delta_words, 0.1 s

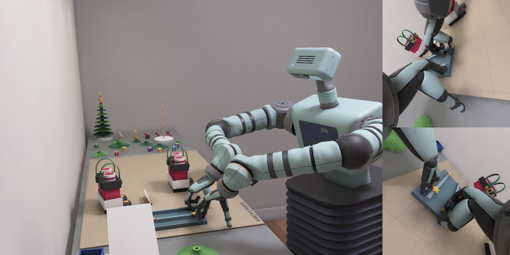R 2 515 1180, -8 100 -2, -97 -8 -23, 3, tips 15 28 90, 15 52 91, 5 36 62. L 55 510 1087, -1 100 1, 79 1 -61, 81, tips 13 11 103, 18 -88 105, 4 -90 104. Base. Camera 539, -1 20 98, 100 3 0

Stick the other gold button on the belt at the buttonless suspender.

R left 1 down 5 tipaway 1 tipright 3 open 6t500496500i500504500m500500499 L down 4 tipright 1t500500501i500498500m500499501 B500500500
